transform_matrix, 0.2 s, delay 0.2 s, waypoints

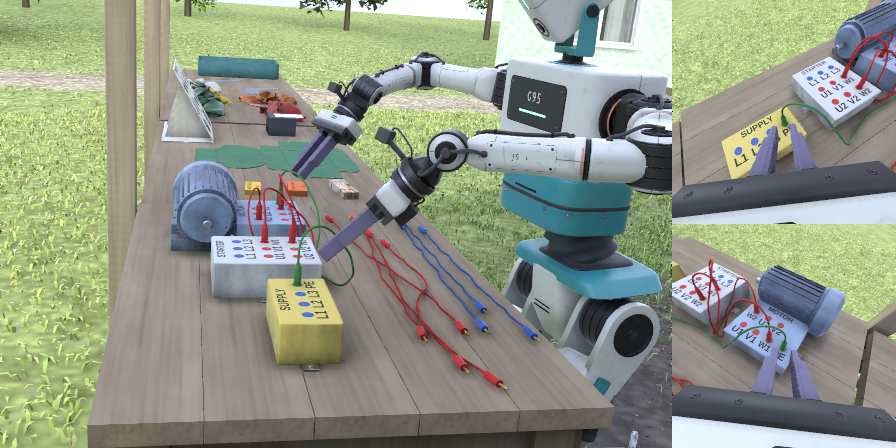R 550 -309 964, 66 17 -73, 27 -96 2, 22. L 654 232 961, 59 -36 -73, -54 -84 -2, 22. Base. Camera 1062 1375 1369, -33 -90 -29, -94 32 7
right matrix: 0.697 0.275 0.662 0.550 0.217 -0.961 0.171 -0.309 0.683 0.025 -0.730 0.964; gripper: 0.022
left matrix: 0.604 -0.541 0.585 0.654 -0.404 -0.841 -0.361 0.232 0.687 -0.019 -0.726 0.961; gripper: 0.022
base: 0.000 0.000 0.000

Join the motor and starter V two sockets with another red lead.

right matrix: 0.743 0.509 0.435 0.502 0.544 -0.837 0.052 -0.291 0.390 0.198 -0.899 1.011
left matrix: 0.627 -0.686 0.369 0.611 -0.675 -0.715 -0.182 0.265 0.389 -0.135 -0.911 1.010
base: -0.001 0.000 0.000
